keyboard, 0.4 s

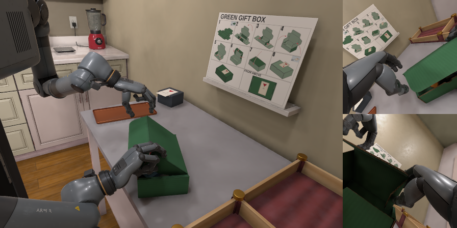R -25 400 495, 80 39 47, 34 -92 19, 39, tips 16 20 124, 26 77 125, 6 72 125, -13 40 65. L -94 339 696, 26 97 3, -96 26 -14, 54, tips 17 -12 124, 27 -82 125, 6 -82 125, -13 -40 67. Base. Camera 529, 2 45 89, 100 -4 0

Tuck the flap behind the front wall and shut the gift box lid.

R> x2 L> d12 f3 s62 k2 j12
